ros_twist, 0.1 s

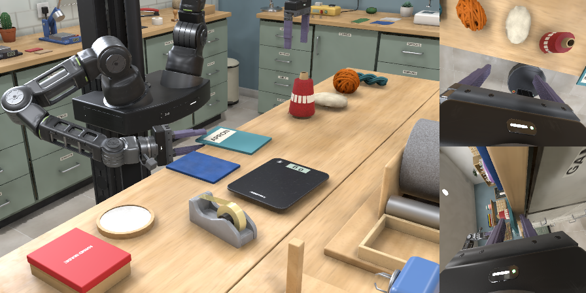R 403 -180 5, 58 82 0, 0 0 -100, 38. L 440 320 211, 0 0 -100, 0 -100 0, 110. Camera 1251 -1253 589, -54 74 -41, 81 59 -1

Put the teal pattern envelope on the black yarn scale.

right_twist: {linear: {x: 0.000, y: 0.003, z: -0.006}, angular: {x: 0.00, y: 0.00, z: 0.00}}
right_gripper: {position: 0.000}
left_twist: {linear: {x: 0.000, y: 0.000, z: 0.000}, angular: {x: 0.00, y: 0.00, z: 0.00}}
left_gripper: {position: 0.110}
